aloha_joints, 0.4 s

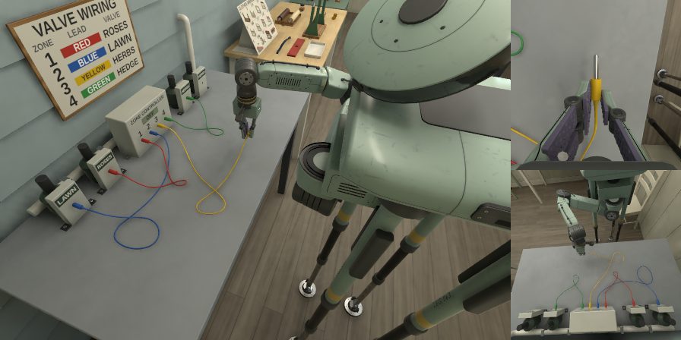R joints 104 105 -71 123 107 -99 112, 513 -260 105, -1 -10 -99, -100 1 1, 13. Torso joints 591. Base. Camera 257 482 726, 20 -66 -72, -95 -32 3
[1.817, 1.832, -1.246, 2.147, 1.876, -1.736, 1.960, 0.11, 0.591, 0.000, 0.000, 0.000]

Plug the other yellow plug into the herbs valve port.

[1.815, 1.834, -1.246, 2.142, 1.872, -1.736, 1.957, 0.06, 0.591, 0.000, 0.000, 0.000]
